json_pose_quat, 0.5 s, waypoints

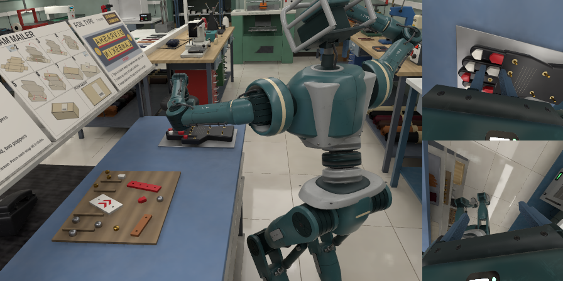R 312 -310 321, 0 0 -100, 0 -100 0, 110. L 564 304 51, 0 1 -100, -57 -82 -1, 31. Base. Camera -787 800 646, 82 -38 -43, -44 -90 -5
{"right": {"position": [0.312, -0.310, 0.321], "rotation": [0.001, -1.000, 0.000, 0.000], "gripper": 0.110}, "left": {"position": [0.564, 0.304, 0.051], "rotation": [0.005, -0.955, 0.297, 0.004], "gripper": 0.031}, "base": [0.000, 0.000, 0.000]}

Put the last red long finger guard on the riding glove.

{"left": {"position": [0.516, 0.340, 0.076], "rotation": [0.004, -0.967, 0.255, 0.004], "gripper": 0.039}}
